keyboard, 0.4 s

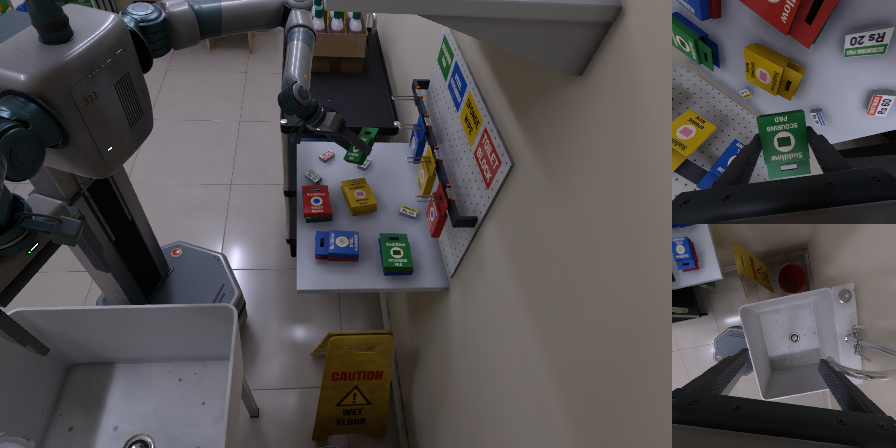R -349 568 286, 0 100 0, -29 0 -96, 128. L 123 839 966, 74 67 5, -52 52 68, 78. Base. Camera 974, 5 78 62, 100 -7 0

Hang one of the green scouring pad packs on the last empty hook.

L> d34 r32 w54 i23 e10 l21 x3
